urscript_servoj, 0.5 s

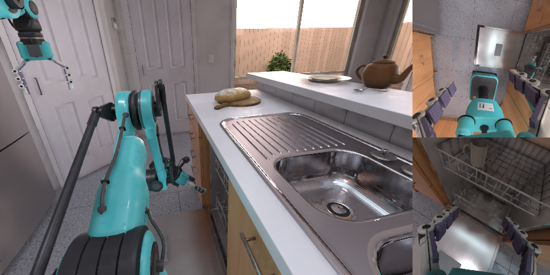R joints 5 66 158 -42 72 72, 643 -391 618, 25 -66 -71, -94 -35 -1, 100. L joints -5 41 63 0 90 25, 656 123 1117, 0 0 -100, 34 -94 0, 116. Torso joints 14. Camera -169 -276 1240, 90 -18 -40, -21 -98 -3
servoj([0.0802, 1.1558, 2.7499, -0.7344, 1.2624, 1.2593]) # right
rq_move(35) # right
servoj([-0.0865, 0.7174, 1.0990, 0.0049, 1.5686, 0.4368]) # left
rq_move(0) # left
set_torso([0.014])

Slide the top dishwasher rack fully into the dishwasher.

halt
